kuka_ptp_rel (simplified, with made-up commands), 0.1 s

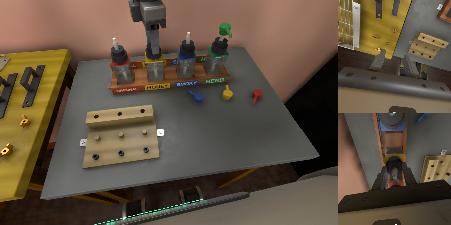R joints 112 10 -117 69 119 -78 133, 524 -50 949, 1 0 -100, -99 -12 -1, 36. L joints 115 68 -83 113 112 -113 -128, 350 300 1072, 0 0 -100, 3 -100 0, 45. Torso joints 351. Base. Head -11 56. Camera 109 -14 1212, 55 -11 -83, -20 -98 0

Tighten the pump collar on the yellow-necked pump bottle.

R: PTP_REL {A1 0.43, A2 -0.38, A3 -0.94, A4 -0.11, A5 0.87, A6 0.41, A7 8.23}
R: GRIP(29.6)
